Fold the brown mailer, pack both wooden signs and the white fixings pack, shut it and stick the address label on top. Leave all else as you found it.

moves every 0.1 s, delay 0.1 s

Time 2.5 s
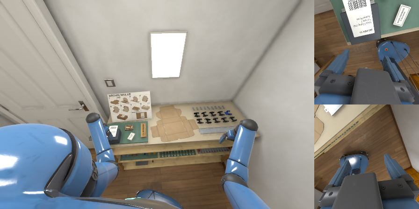C545 R626682331500600500595500468094e584642266 L402690348499600500595501468094e440654282 E519545

hold
B501499502
B505495506
R500500500 B510490512
B515485519
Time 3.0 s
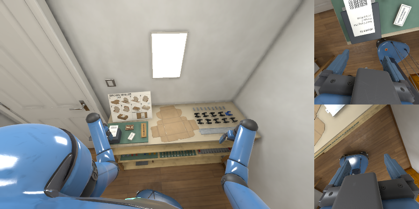C545 R627681331500600500595500468094e585642266 L402690349500600500595500468094e441654282 E519545

B519481525
B523477530
B527473534
B530471538
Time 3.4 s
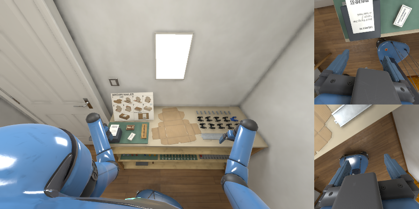C545 R626682331500600500595500468094e583642264 L402690348499600500595501468094e439654282 E519545

B532469542
B534467545
B536466546
B537465547
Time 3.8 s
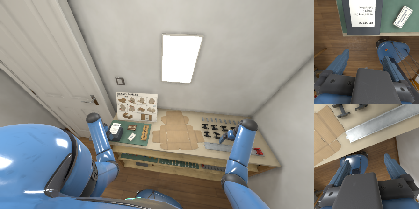C545 R626682331500600500595500468094e583642264 L402690349499600500595501468094e439654282 E519545

B537465547
B536466546
B534468544
B531469541
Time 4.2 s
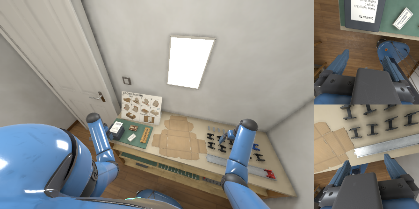C545 R626682331500600500595500468094e582642264 L401690348499600500595501468094e438654282 E519545

B529471538
B526475534
B522479529
B518482524
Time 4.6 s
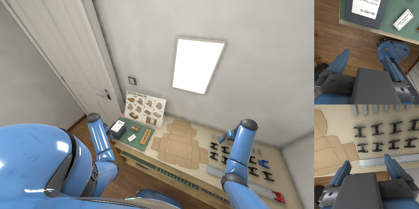C545 R626682331500600500595500468094e582642264 L401690348499600500595501468094e439654282 E519545

B514486518
B509490512
B504495506
hold
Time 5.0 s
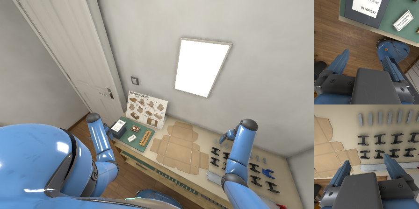C545 R626682331500600500595500468094e583642265 L401690348499600500595501468094e439654281 E519545

hold
hold
hold
hold
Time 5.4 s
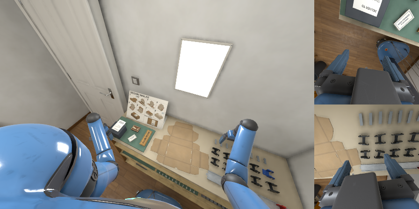C545 R627682331500600500595500468094e585642267 L402690349499600500595501468094e441654282 E519545

hold
hold
hold
hold
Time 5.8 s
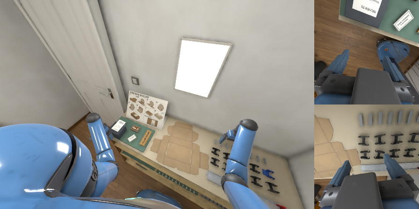C545 R626682331500600500595500468094e584642266 L402690348499600500595501468094e440654282 E519545

hold
E493512
E480535
E466560
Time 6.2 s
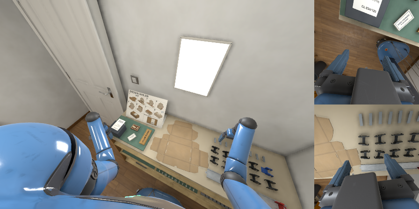C546 R625681333500600500595500469094e584642268 L400689347499600500595501470094e440653281 E518546

E460570
E468556
hold
hold
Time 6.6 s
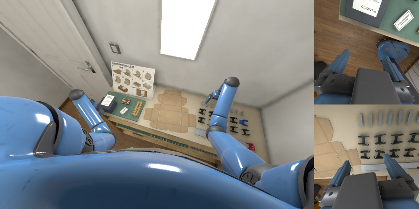C561 R608676354500600500599500484094e577637283 L383684334499600500599501484094e432648275 E510561

hold
hold
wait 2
R499500500500500500460 L502500500500500500460
R496503500500500500460 L512501503500500500460
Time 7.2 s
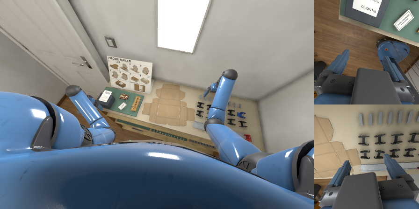C563 R606676356500600500599500486094e576636285 L382684333499600500599501486094e432648274 E509563

R491507500500500501460 L525503507500500500460
R487511501 L541505511500500500460
R484514502500500501460 L553506514500500500460
R480517502500500502468 L559507516500500500473
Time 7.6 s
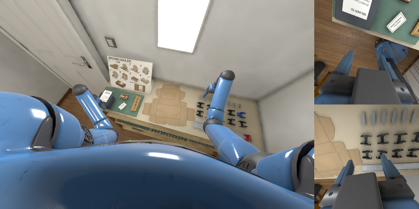C563 R602679357499600500599501486068e575637284 L393685336499600500599501486063e437649273 E509563

R477518503501500503500 L561507516
R476519503 L561508516500499499500
R475520503501499502500 L561508517
R475520502500499502500 L562508517
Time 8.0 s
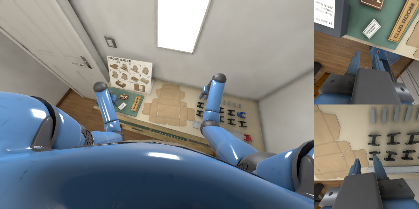C563 R592687358496600501599504486036e570639282 L419688343499600500599501486036e444650270 E509563

R476519503500500502500 L562507516
R476520503501500503500 L562508517
R476520503 L561509518500500498500
R476520503501500502500 L559511520500500497500
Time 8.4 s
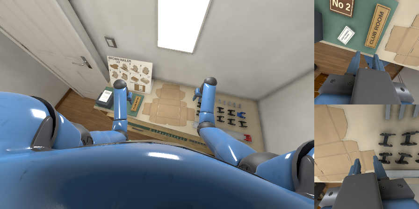C563 R582696359493600501599507486036e567640281 L446692351499600500599501487036e449650273 E509563

R477520503500500502500 L556514522500500496500
R480521504500499502500 L553517523500500495500
R484521505 L550519525499499495500
R490522505501500501500 L548521526499499495500
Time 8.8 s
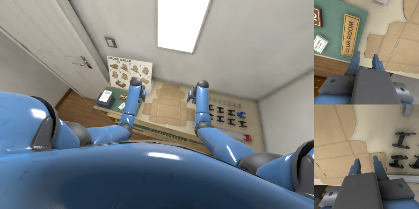C563 R572705361490600501599510487036e564640282 L470698360503600499599496486036e455647282 E509563

R494522506 L544523525500500495500
R497520506500500501500 L534528522500500496500
R499516506 L522531519500500497500
R500512504 L511529514501500498500
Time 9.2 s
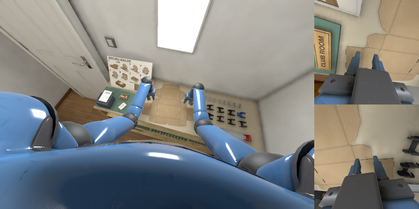C563 R568715363489599501599511487036e563638285 L489709370509600498599490487036e461641295 E509563

R500509503 L503522510
L500512505
hold
hold
